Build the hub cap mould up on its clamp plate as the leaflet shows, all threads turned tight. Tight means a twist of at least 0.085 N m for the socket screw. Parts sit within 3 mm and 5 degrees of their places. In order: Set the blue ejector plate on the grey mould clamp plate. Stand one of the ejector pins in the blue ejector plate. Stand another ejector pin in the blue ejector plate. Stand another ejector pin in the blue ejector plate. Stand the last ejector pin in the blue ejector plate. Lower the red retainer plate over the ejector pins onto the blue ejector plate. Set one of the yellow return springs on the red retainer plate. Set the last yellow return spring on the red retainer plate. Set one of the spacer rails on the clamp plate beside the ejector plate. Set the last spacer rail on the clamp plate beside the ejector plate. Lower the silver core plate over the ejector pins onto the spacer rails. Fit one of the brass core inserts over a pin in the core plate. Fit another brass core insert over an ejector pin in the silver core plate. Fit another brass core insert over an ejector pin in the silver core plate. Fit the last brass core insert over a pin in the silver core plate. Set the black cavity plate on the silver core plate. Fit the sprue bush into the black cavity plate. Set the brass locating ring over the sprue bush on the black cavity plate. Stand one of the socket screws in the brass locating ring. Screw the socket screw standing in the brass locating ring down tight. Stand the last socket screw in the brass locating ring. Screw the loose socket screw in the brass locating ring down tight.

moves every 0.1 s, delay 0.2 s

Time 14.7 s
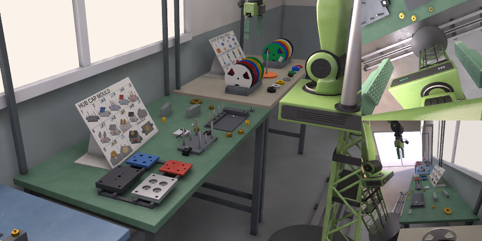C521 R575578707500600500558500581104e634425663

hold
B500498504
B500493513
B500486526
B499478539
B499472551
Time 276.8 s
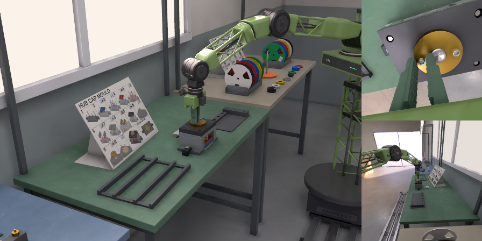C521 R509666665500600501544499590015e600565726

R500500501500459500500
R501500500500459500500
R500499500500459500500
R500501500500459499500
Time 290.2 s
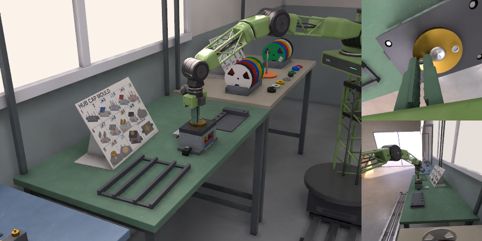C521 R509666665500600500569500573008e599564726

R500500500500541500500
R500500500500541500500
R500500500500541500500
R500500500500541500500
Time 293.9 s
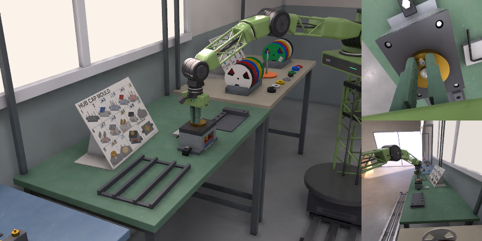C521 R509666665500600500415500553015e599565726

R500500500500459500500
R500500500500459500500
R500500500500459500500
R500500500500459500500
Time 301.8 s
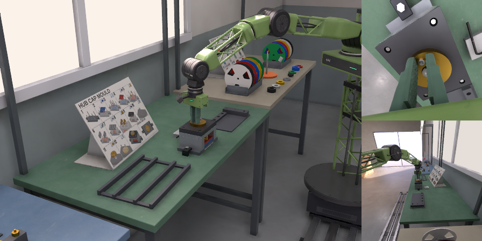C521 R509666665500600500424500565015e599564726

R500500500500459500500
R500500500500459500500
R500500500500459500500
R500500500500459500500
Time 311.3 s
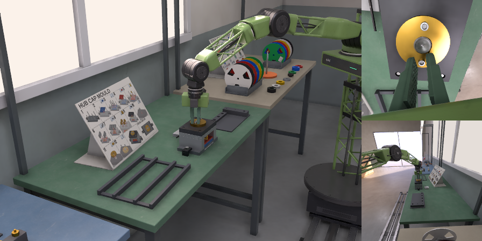C521 R509667665500600500599500488016e599565726

R500500502500465500500
R499500502500467500500
R500500501500506500500
hold
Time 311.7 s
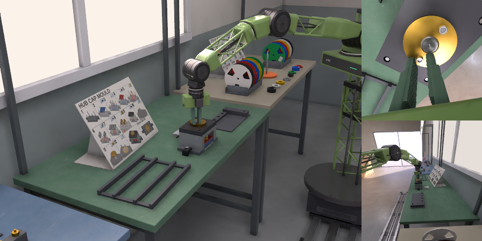C521 R510667664500600500592500539016e600564725

hold
R499500502
hold
R499500502501502500500
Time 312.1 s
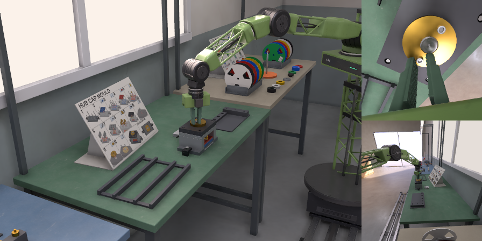C521 R510667664500600499596500529016e600564726

R499500502501509500500
R499500501500516500500
R500500501500519500500
R500500501500520500500
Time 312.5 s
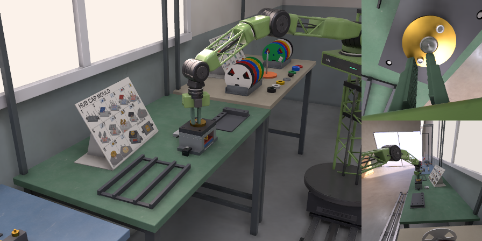C521 R510667664500600500598500520016e600565726

R500500501500520500500
R500500500500518500500
R500500500501511500500
hold
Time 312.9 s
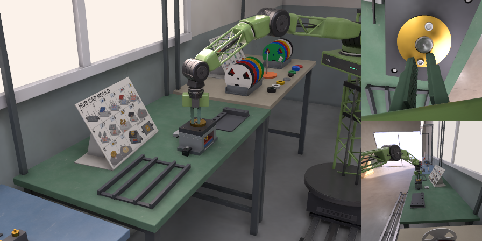C521 R509667665500600499600500491016e600564726

R500500500
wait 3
R500500499
R501500499
hold
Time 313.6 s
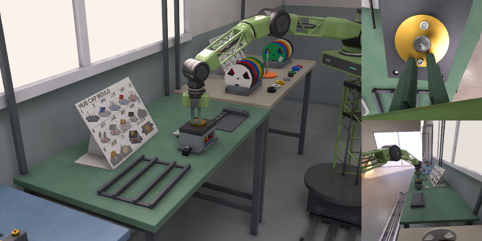C521 R510667664500600500599500485016e600565726

hold
hold
R500500500500500500484
hold
hold
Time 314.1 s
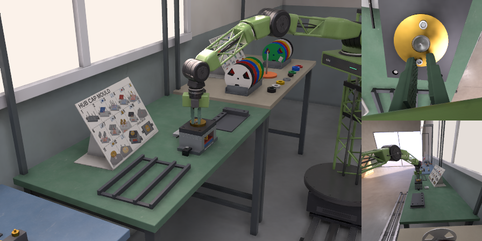C521 R510667664500600500599500485016e600565725

hold
R501500499
hold
R500500499
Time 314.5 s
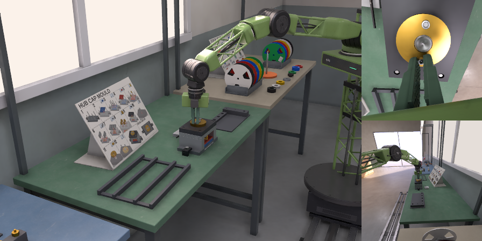C521 R509667664500600500599500485008e600565726

hold
hold
hold
R500500499499503500500
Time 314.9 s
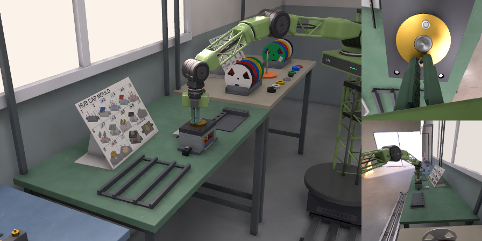C521 R509667664500600500599500485008e600566725

R500500499499508500500
R500500499500512500500
R500500500500498500500
hold
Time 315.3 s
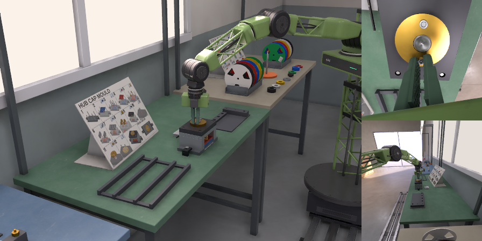C521 R509667664500600500597500478008e599565726

hold
hold
hold
R500500500500500500510
R500500500500500500508
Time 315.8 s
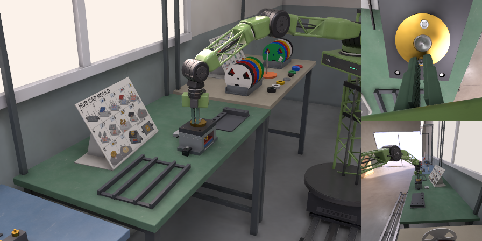C521 R509667664500600500598500482008e599565726

hold
hold
hold
hold
hold
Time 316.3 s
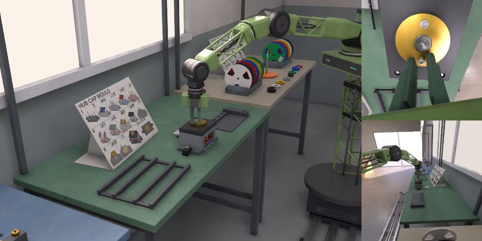C521 R509667664500600500598500482016e599565726

hold
hold
R499500501
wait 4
R501500500500498500500
R501500501
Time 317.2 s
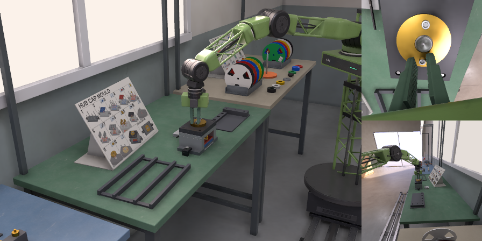C521 R509667664500600500598500482016e599565726

hold
hold
hold
hold
R500500500500500500484
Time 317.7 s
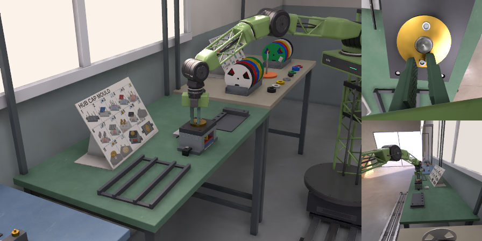C521 R509667665500600500599500484016e599565726

hold
hold
hold
hold
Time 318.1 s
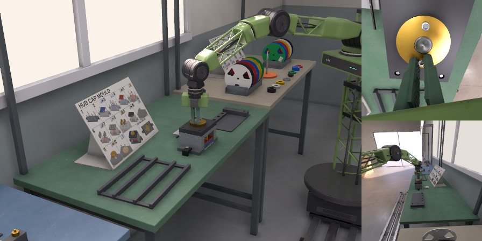C521 R509667665500600500599500484008e599565726

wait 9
R500500500500500500510
R500500500500500500508
hold
hold
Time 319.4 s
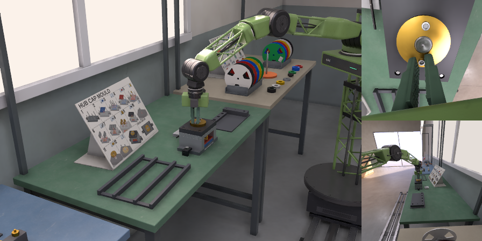C521 R509667665500600500599500484016e599565726

hold
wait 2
R500500500500492500500
R500500500500478500500
R500500500500468500500
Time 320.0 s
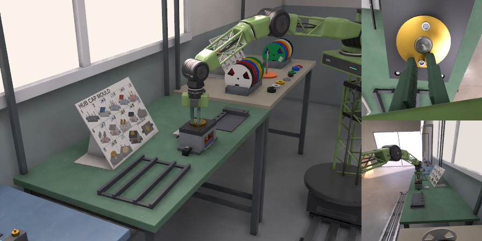C521 R509667665500600500599500485016e599565726

R500500500500465500500
R500500501500465500500
R500500503500475500500
R500500500500501500500
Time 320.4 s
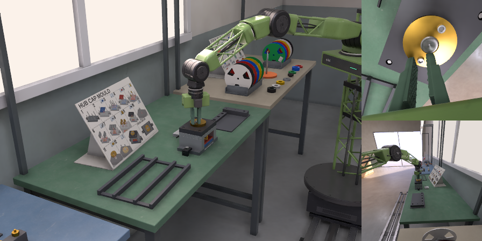C521 R510667664500600499595500531016e600565726

hold
hold
hold
hold
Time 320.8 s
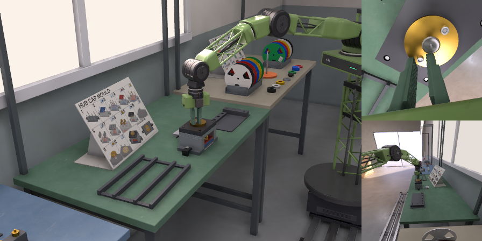C521 R510667664501600499593500536016e600565726

R499500502500509500500
R499500502500517500500
R499500501501519500500
R499500501501519500500
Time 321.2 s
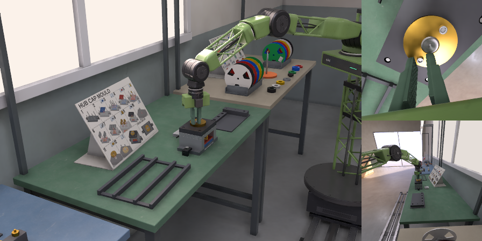C521 R510667664501600499596500528016e600565726

R500500500500520500500
R500499500500518501500
R500500500500511500500
R500501500500504500500
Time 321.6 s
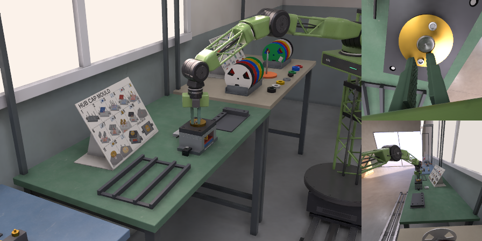C521 R509667664500600499600500499016e599565726

hold
hold
hold
hold
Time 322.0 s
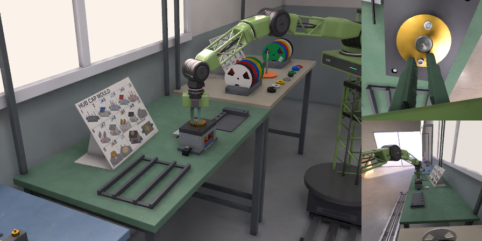C521 R509667664500600499600500493016e600564726

R500500499
hold
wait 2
R500500500500500500484
hold
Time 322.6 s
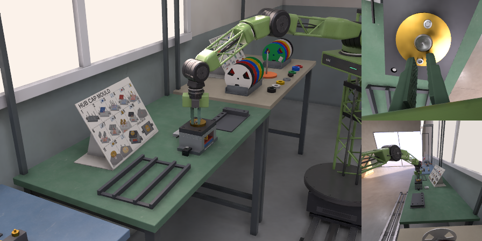C521 R509667664500600499600500493016e600565726

hold
hold
hold
hold
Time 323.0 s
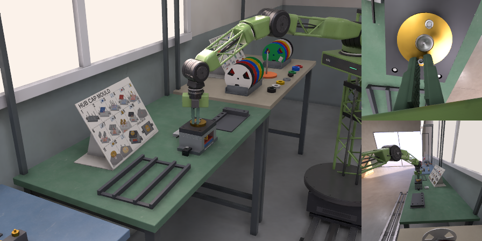C521 R509667664500600499600500493009e600565726

hold
hold
R500500500
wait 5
R500500500500502500500
R500500500500506500500
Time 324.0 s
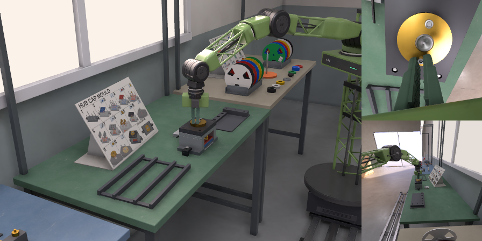C521 R509667664500600499600500493008e600565726

R500500500500509500500
R500500500500509500500
R500500500500498500500
hold
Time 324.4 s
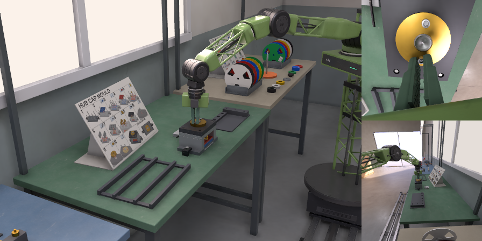C521 R509667664500600499599500484008e600565726

hold
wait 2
R500500500500500500510
R500500500500500500508
hold
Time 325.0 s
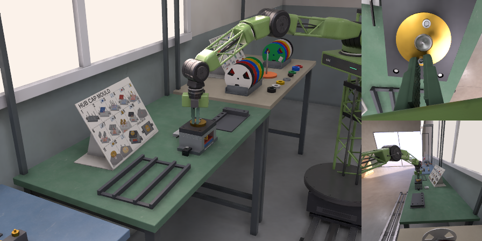C521 R509667664500600499599500487008e600565726

hold
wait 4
R500500501
hold
hold
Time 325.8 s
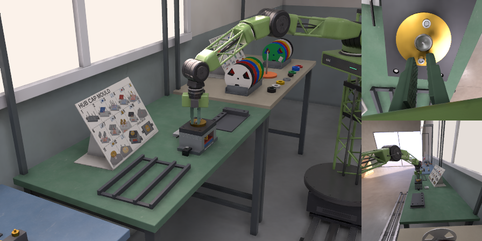C521 R509667664500600499599500487016e600565726

hold
R500487500
R500474500
R500462500
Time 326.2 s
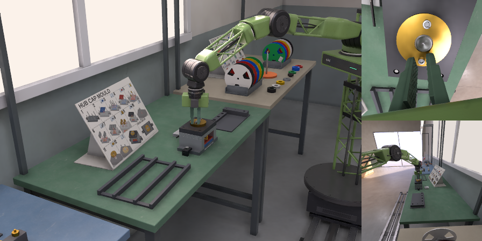C521 R509666664500600499599500487016e600565726

R500458500500500500534
R500455500
R500456500
R500462500
